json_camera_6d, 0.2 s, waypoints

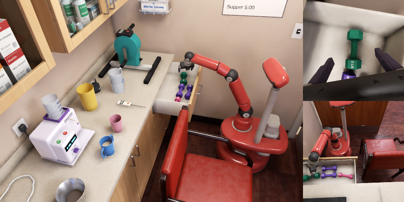R 296 -271 2008, -1 35 94, 99 -15 6, 100. Camera 1969, -7 -75 -66
{"arm": {"position": [0.296, -0.271, 2.008], "rotation": [-0.162, -0.925, 0.343, 0.987, -0.150, 0.062], "gripper": 0.100}}

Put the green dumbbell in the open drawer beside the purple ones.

{"arm": {"position": [0.299, -0.277, 1.976], "rotation": [-0.269, -0.902, 0.338, 0.961, -0.230, 0.150], "gripper": 0.100}}
